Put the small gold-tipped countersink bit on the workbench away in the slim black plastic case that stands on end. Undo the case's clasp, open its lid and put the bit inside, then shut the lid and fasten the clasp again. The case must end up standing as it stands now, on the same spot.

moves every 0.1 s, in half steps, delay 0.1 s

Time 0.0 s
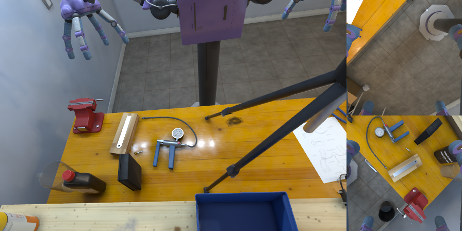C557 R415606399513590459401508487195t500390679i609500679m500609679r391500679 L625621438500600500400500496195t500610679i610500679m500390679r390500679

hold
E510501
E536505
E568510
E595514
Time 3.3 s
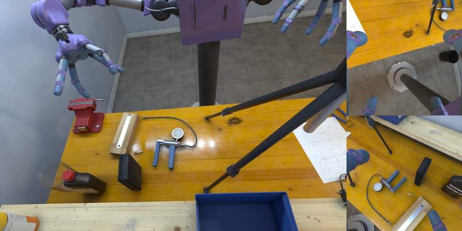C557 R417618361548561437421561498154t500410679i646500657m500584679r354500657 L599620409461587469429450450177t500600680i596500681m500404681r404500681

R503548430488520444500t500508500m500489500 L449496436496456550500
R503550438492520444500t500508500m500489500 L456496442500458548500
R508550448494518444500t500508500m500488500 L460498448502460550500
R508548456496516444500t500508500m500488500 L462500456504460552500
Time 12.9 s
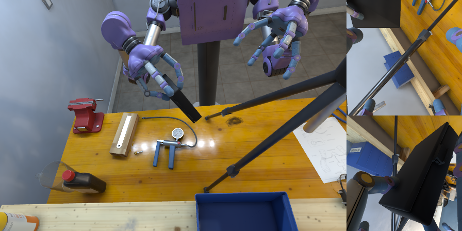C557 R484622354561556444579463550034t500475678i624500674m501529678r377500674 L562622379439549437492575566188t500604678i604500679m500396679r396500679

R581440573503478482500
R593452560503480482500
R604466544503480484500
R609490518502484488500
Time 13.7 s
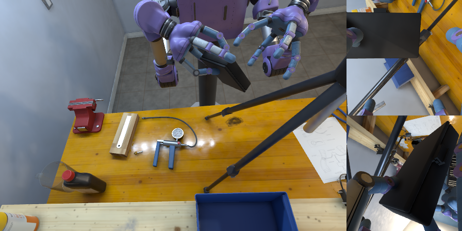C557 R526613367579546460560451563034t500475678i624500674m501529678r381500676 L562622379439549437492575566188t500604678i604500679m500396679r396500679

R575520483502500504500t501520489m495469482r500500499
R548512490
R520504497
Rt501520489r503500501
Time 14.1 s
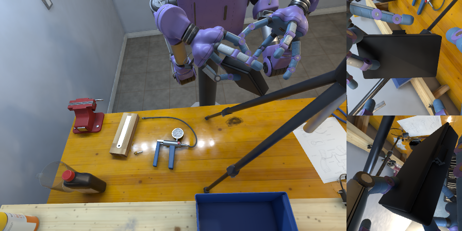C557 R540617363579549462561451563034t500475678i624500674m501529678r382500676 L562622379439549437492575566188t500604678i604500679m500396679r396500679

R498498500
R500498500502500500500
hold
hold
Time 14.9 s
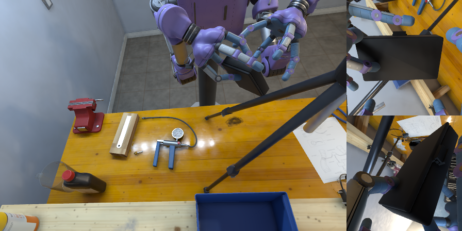C557 R540617363578549462561451562034t500475678i624500674m501529678r385500677 L560624378439548437492575566188t500604678i604500679m500396679r396500679

L467530473
L471524475498498502500
R498500500500500498500 L475520477
L479518479
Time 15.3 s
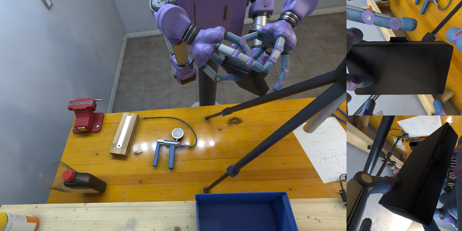C557 R540617363578549462561451562034t500475678i624500674m501529678r385500677 L553629372439546436490576564188t500604678i604500679m500396679r396500679

L481514481
Rt501520489m494469482 L488508488
hold
hold
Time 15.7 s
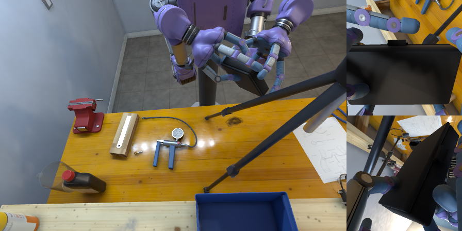C557 R540617363578549462561451562034t500475678i624500674m500529678r385500677 L549632368439546436490576564188t500604678i604500679m500396679r396500679

hold
R500498500 Lt500493501i496500500m500505500r504500500
hold
Lt500494500i496500500r504500500
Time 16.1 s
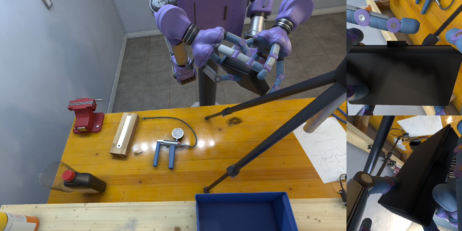C557 R540617363578549462561451563034t500475678i624500674m499529678r385500677 L550632369439546436490576564182t500601679i601500679m500399679r399500679

Li496500500m500504500r504500500
Li496500500m500504500r504500500
Rt501520489m497469482 Lt500499500i496500500m500504500r504500500
Lt500498500i496500500m500504500r504500500
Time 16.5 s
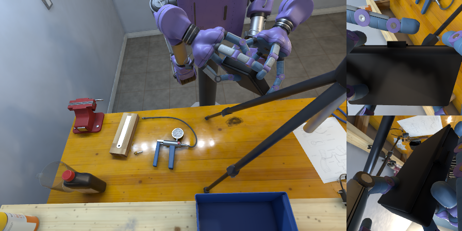C557 R540617363578549462561451563034t500475678i624500674m499529678r385500677 L550632369439546436490576564173t500597679i596500679m500404679r404500679

Lt500497500i496500500m500504500r504500500
Lt500497500i496500500m500504500r504500500
Lt500497500i496500500m500504500r504500500
Lt500497500i496500500m500504500r504500500
Lt500497500i496500500m500504500r504500500
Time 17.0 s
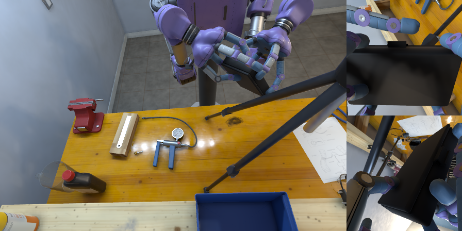C557 R540617363578549462561451563034t500475678i624500674m499529678r385500677 L550632369439546436490576564163t500592679i591500679m500410679r409500679

Lt500501500i496500500m500505500r504500500
Li496500500m500499500r504500500
Lt500502500i501500500m500499500r505500500
Li501500500r500500499
Lt500489501i486500501m500515501r513500501
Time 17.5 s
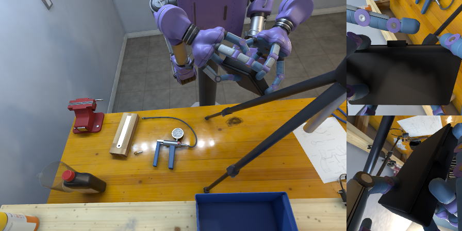C557 R540617363578549462561451563034t500475678i623500674m500529678r385500677 L550632368439546436490576564163t500593679i589500679m500411679r414500679

Lt500479501i471500500m500529500r526500500
Lt500472499i461500497m501539497r538500497
Lt500475499i464498497m503536497r537502497
Li466495497r536505497
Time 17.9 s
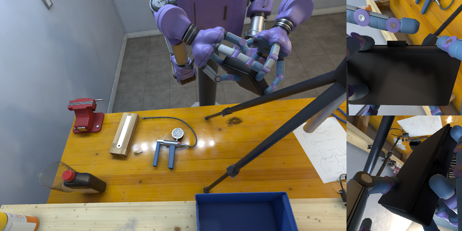C557 R540617363578549462561451563034t500475678i623500674m500529678r385500677 L550632368439546436490576564149t500586679i582504679m496418679r418496679

Li467493498m506533498r536507497
L500500500r536508497
R500500500500500500500t501515492i505500497m498476488 Li467492498
Rt500505498i502500499m499491497
Rt500499500i500500501m500501500 Li467491497m507533497r536510496
Rt500497500m500503500
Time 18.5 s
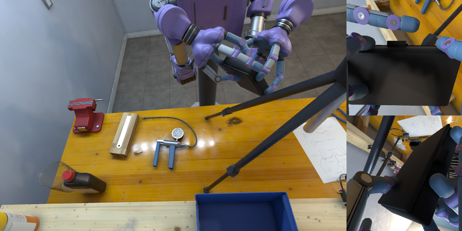C557 R540617363578549461561451563036t500474679i625500673m500529679r385500677 L550632368439546436489576564148t500586679i582504679m496418679r418496679

Rt500496499m500505499 Li467489497m508533497r536511496
Rt500484499i511500493m500517499r486500493
Rt500477500i515500490m500519500r479500489
Rt500483501m500515501r478500486 Li467488497m509533497r536512496
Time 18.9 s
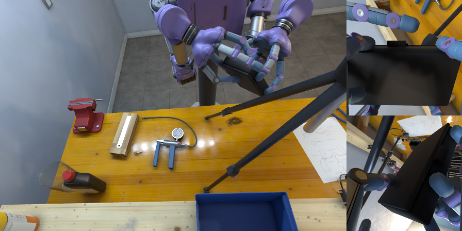C557 R540617363578549462561451563057t500463678i629500671m500539678r378500674 L550632368439546436490576564149t500586679i582503679m496418679r418497679

Ri507500494r485500489
Ri505500496r491500492 Li467486497r536513496
Ri505500496r489500491
Ri505500496 Lt499477500i467485497m510533497r535514496
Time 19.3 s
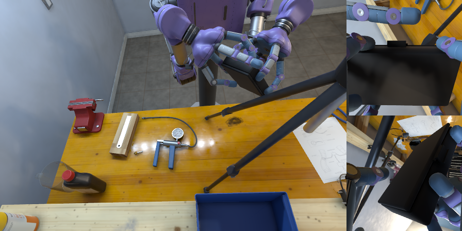C557 R540617363578549462561451563080t500450679i635500667m500550679r363500665 L550632368439546436490576564149t500586679i582503679m496418679r418497679

R496498504i505500496
R481492513496500498500i505500496r496500496 Lt499477500i467485497m511533498r534515497
R461484524494502496500i505500496r498500498
R451480528492502496500i505500496 Li467484496m512533497r534516496
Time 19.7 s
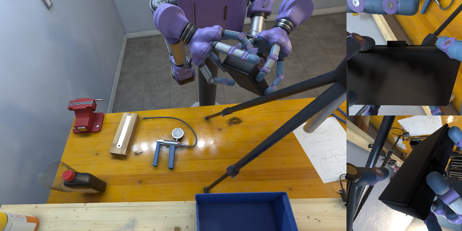C557 R537616365579547460561452563080t500450679i640500663m500550679r356500659 L550632368439546436490576564149t500586679i582503679m496418679r417497679

R453480528492502496500i505500495r497500497
R453482528492500494500i504500496
R453482528492500494500i504500496 Lt499477500i468483497m514533497r535517496
R451480528492500496500
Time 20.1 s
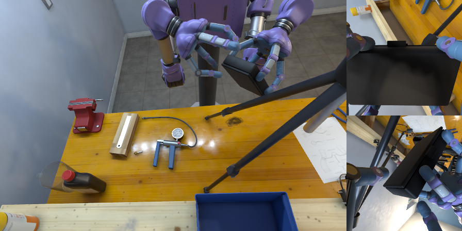C557 R527611371580542456560454565080t500450679i642500661m500550679r356500660 L550632368439546436490576564149t500586679i582503679m496418679r417498679

R457482528492500496500 Lt499477500i467482497m515533497r534518496
R473488517
Lt499477500i467481496
hold
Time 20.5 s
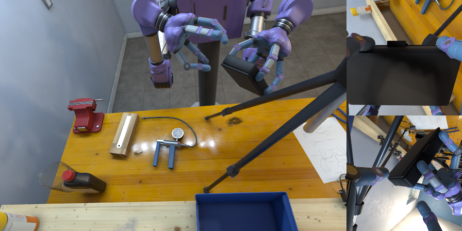C557 R519608376580538454559456567080t500450679i642500661m500550679r357500660 L550632368439546436490576564149t500586679i582503679m496418679r417498679

Lt499477500i467480496m516533497r535519496
Lt499477500
Rt500492502m500509502 Lt499477500m517533497r535520496
Rt500474505m500528505 Lt499477500i467479496
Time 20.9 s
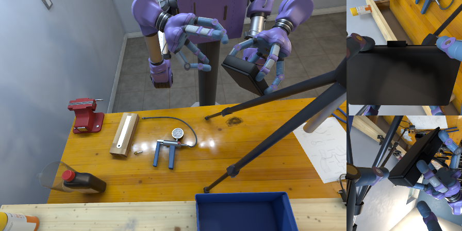C557 R520608375580538454559455567080t500450679i642500661m500550679r357500660 L550632368439546436490576564149t500586679i582502679m496418679r417498679

Rt500456503m500547502 Lt499477500m518533497
Rt500451498m500549498 Lt498477500
Rt500469496m500535495 Lt498477500
Rt500483496m500517496 Lt498477500m519533497
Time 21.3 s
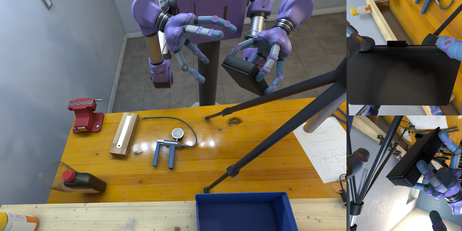C557 R520608375580538454559455567179t500400682i642500661m500599682r357500660 L550632368439546436490576564149t500586679i582502679m496418679r417498679

Rt500492498 Lt498477500
Lt498477500
Lt498477499m520533496
R498502502498500498500t500509500i504500497m500495500r497500497 L500498502498500502500t498477500
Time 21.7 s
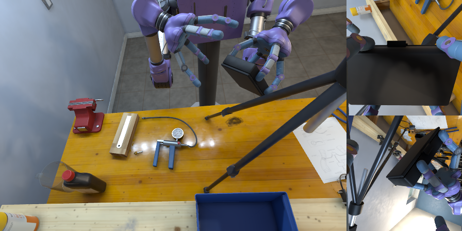C557 R520608375580538454559455567195t500388679i642500661m500609679r357500660 L550632368439546436490576564149t500586679i582502679m496418679r417498679

R496512512490496496500t500514500m500489500 L500496502496500506500t498477500
R495522522482492497500m500489500 L502494502496500510500t498477500m521533496
R495526526476490499500t500508499m500490499r497500497 L502490502495498514500t498477500
R497522526474488499500t500506500m500490500 L502490504493498516500t498477500
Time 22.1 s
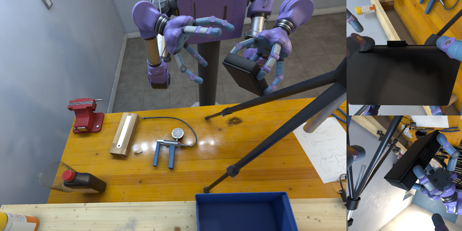C557 R519611378583533454556461573177t500402679i645500658m500598679r357500660 L550631369437541435486577563149t500586679i582502679m496418679r417498679

R495518524476486501500t500506500m500489500 L502490504491498518500t498477500m522533496
R495514520476486503500t500506500m500488500 L504488504489498520500t498477500
R501508516476486505500t500507500m500489500 L504486504489498522500t498477500
R504502512476486505500t500507500m500489500 L502486504489498524500t498477500
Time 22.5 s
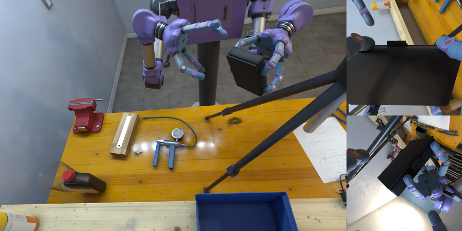C557 R518614383586526457549477584155t500410679i646500658m500585679r358500661 L550628369433528431474578557149t500586679i582502679m496418679r417498679

R512500506478488505500t500507500m500489500 L502488504489498524500t498477500
R516498499480490505500t500508500m500489500 L502488504489498522500t498477500
R524496495482490505500t500508500m500488500 L504488504489498522500t498477500
R528496491482490505500t500508500m500488500 L502488504489498522500t498477500
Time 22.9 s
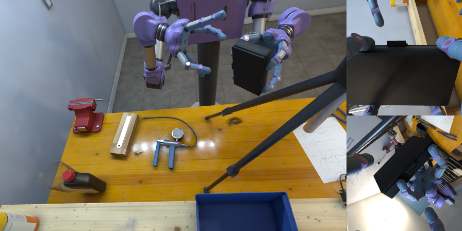C557 R521614384589522461542493590133t500419679i646500658m500572679r358500661 L551625370431511429460576551149t500586679i582502679m496418679r417498679

R532498489484490503500t500508500m500488500 L500488504491498520500t498477500
R531502487484490501500t500508500m500488500 L500488502493498518500t498477500
R529506485486492499500t500511500m500488500 L500490502493498516500t498477500
R527512483488492496500t500512500m500487500 L500492502492500512500t498477500
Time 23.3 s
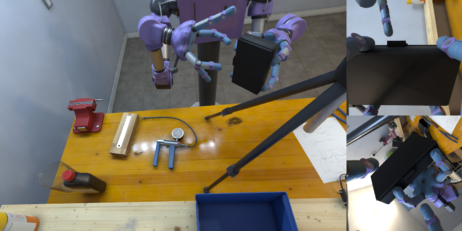C557 R528614382592519465535505594108t500429679i646500658m500558679r358500661 L551622370431496427448572545149t500586679i582502679m496418679r417498679

R523520483492492490500t500512500m500487496 L500496502496500506500t498477500
R521524481493492486500t500512500m500487491 Lt498477500
R512516488t500512500m500489488 Lt498477500
R504506498498498496500t500513498m500488488 Lt498477500
